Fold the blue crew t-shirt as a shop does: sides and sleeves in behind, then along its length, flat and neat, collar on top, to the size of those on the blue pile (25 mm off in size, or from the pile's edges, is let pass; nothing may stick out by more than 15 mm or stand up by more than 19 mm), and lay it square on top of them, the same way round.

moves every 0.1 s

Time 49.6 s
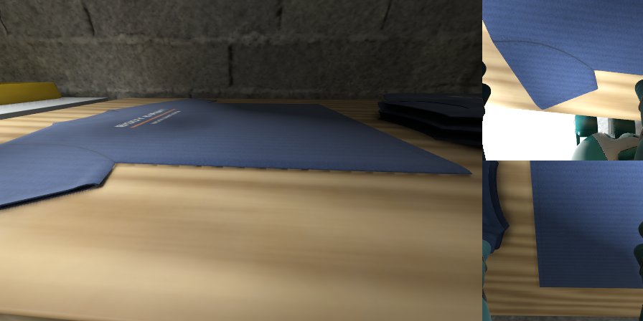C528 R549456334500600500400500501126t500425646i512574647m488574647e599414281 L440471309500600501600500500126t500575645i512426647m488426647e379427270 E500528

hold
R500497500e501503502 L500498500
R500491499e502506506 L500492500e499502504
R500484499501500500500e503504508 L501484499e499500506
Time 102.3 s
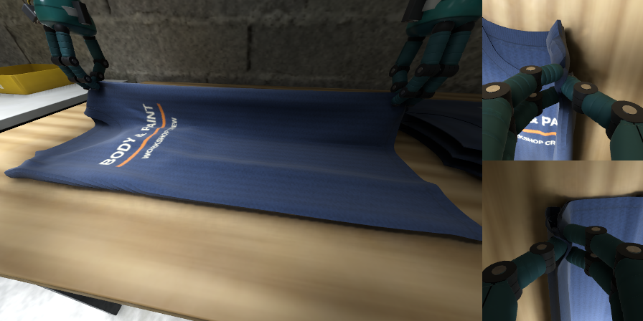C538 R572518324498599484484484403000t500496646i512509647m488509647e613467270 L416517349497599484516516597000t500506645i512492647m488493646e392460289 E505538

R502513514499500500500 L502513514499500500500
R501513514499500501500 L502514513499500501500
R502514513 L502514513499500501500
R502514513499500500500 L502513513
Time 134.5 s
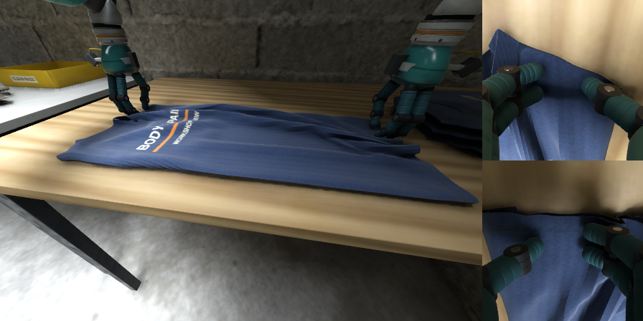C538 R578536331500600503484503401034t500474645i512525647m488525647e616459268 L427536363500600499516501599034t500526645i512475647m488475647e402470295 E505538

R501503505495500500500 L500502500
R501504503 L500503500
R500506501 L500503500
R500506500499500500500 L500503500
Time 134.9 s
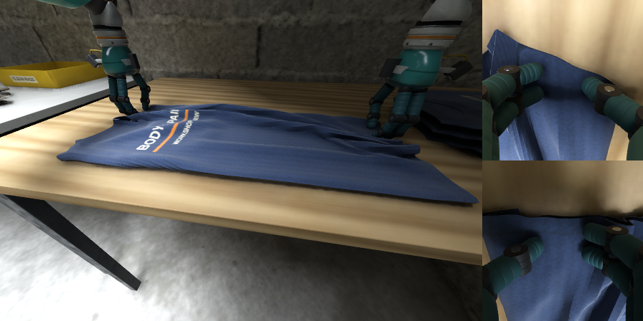C538 R578538332500600499484499401033t500474645i512525646m488525647e614460270 L427537363500600499516501599034t500526645i512475647m488475647e402470295 E505538

R500505500
L500503500
hold
Rt500499501
hold
Rt500503500i500496500m500496500 Lt500496500i500504500m500504500
Rt500504500m500495500 Lt500495500i500505500
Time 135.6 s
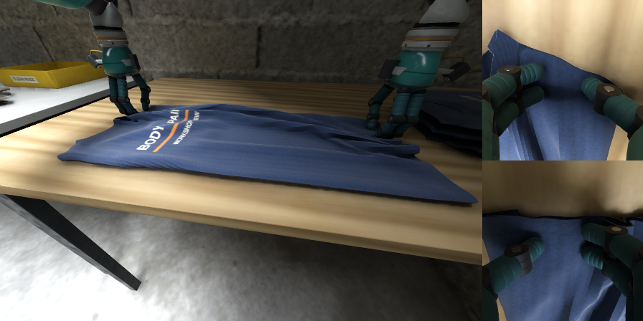C538 R578538333500600499484499401033t500475645i512524646m488525647e614461271 L427537363500600499516501599033t500526645i512476646m488476646e402470295 E505538

Rt500504500i500496500 Lm500504500
Rt500504500i500496500m500495500 Lt500495500i500505500m500504500
Rt500504500i500496500m500495500 Lt500495500i500504500m500504500
Rt500504500i500496500m500495500 Lt500495500i500504500m500504500
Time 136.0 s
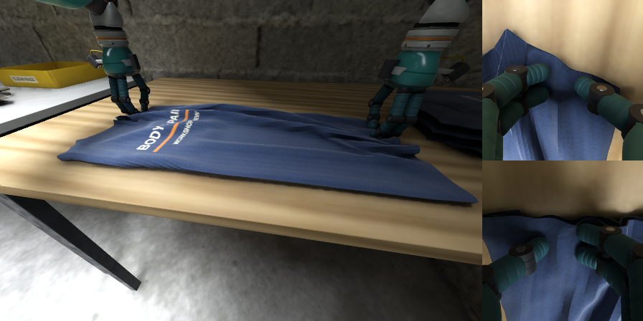C538 R578538333500600499484499401022t500480645i512519646m488518646e614461271 L427537363500600498516501599020t500519645i512482646m488481646e402470295 E505538

Rt500504500i500496500m500495500 Lt500495500i500504500m500504500
Rt500504500i500496500m500495500 Lt500495500i500504500
Rt500504500i500496500m500495500 Lt500495500i500504501m500504501
Rt500504500i500496500m500495500 Lt500495500i500504501
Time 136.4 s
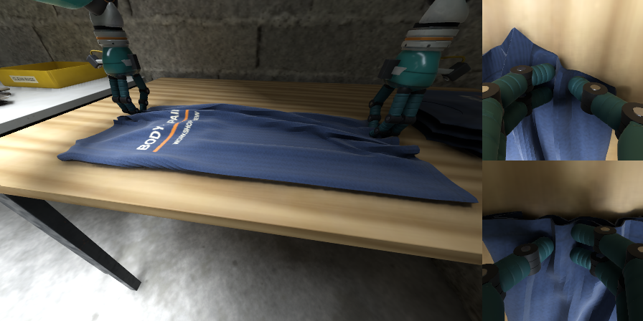C538 R578538333500600499484499401013t500484645i512515646m488513646e614461271 L427537363500600499516501599011t500513645i512486646m488484646e402470295 E505538

Ri500496500m500495500 Lt500495500i500504500m500504500
Rt500504500m500495500 Lt500495500i500505500m500505500
Ri500496500m500495500 Lt500495500i500505500m500505500
Rt500504500m500495500 Lt500495500i500505500
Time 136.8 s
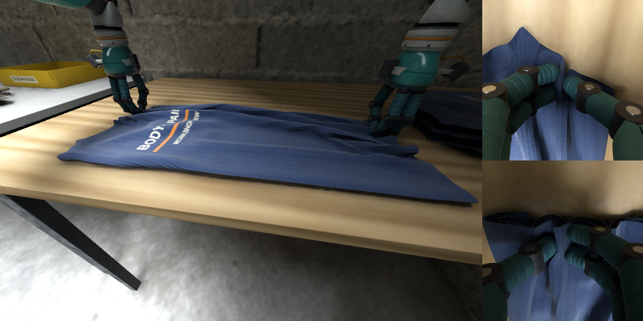C538 R578538333500600499484499401006t500487645i512511646m488508647e614461271 L427537363500600499516501599003t500509646i512490647m488488647e402470295 E505538

Rt500504501i500496501m500495500 Lt500494499i500505500m500505500
Ri500496501m500495500 Lt500493499i500505500m500505500
R500504500500500500500t500504500i500496500m500494500 Lt500498499i500506500m500506500
Rt500500499i500494500m500494500 Lt500492497i500505498m500505498
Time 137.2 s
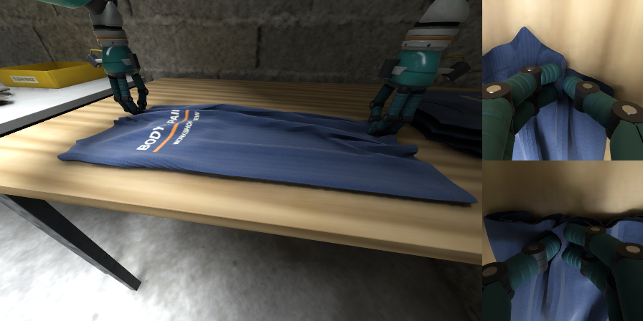C538 R578538333500600499484499401001t500489646i512509647m488506648e614461271 L427537363500600499516501599001t500509647i512491648m488489648e402470295 E505538

Rt500500499i500494499m500496499 Lt500482491i500513494m500513494
Ri500494500m500498499 Lt500473485i500519490m500519491
Rm500497498 Lt500472483i500521489m500520490
Rt500510496i500493497m500490496 L500504500500500501500
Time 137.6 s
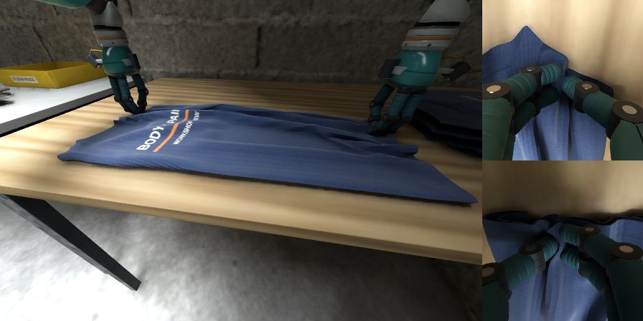C538 R578538333500600499484499401000t500487646i512504647m488504647e614461271 L427537363500600499516501599000t500508647i512492647m488491647e402470295 E505538

Rt500519491i500487493m500484492
Rt500525486i500482489m500479489
Ri500483490
hold
Rt500524487
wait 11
R501503500 L500503500
R501501500 L499501500
R501498500500500500500 L499498499500500500500
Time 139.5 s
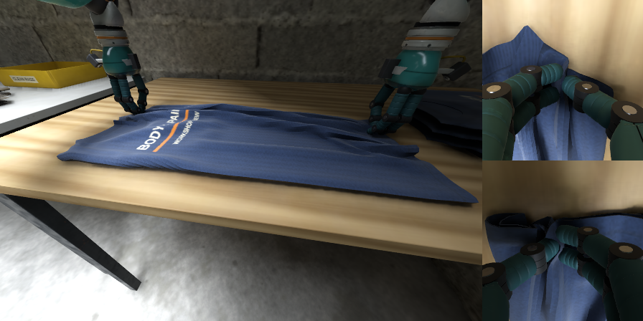C538 R578538333500600499484499401000t500488645i512502646m488503647e614460271 L427537363500600499516501599000t500508647i512492647m488491647e402470295 E505538

R501495500 L499494499
R501491500501500500500 L499489499
R501488500e502490498 L499486499501500499500
R502486500 L499486498
